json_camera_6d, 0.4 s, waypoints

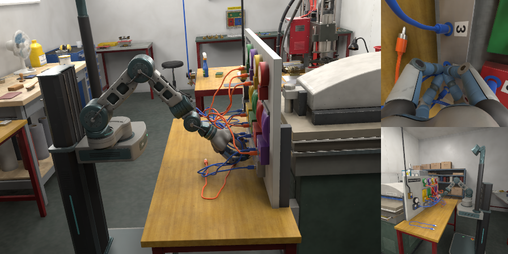R 226 114 1448, 84 52 16, 34 -29 -89, 4, tips 0 -17 154, 9 0 157, 0 6 157, -16 0 154. Base. Camera 1522, -7 -93 -36
{"arm": {"position": [0.226, 0.114, 1.448], "rotation": [0.419, -0.805, 0.420, 0.344, -0.287, -0.894], "gripper": 0.004, "thumb": [0.000, -0.017, 0.154], "index": [0.009, 0.000, 0.157], "middle": [0.000, 0.006, 0.157], "ring": [-0.016, 0.000, 0.154]}, "base": [0.000, 0.000, 0.000]}

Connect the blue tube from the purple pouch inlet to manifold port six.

{"arm": {"position": [0.225, 0.110, 1.448], "rotation": [0.422, -0.804, 0.419, 0.348, -0.284, -0.894], "gripper": 0.000, "thumb": [0.000, 0.013, 0.133], "index": [-0.038, 0.000, 0.108], "middle": [0.000, -0.039, 0.108], "ring": [0.026, 0.000, 0.116]}, "base": [0.000, 0.000, 0.000]}
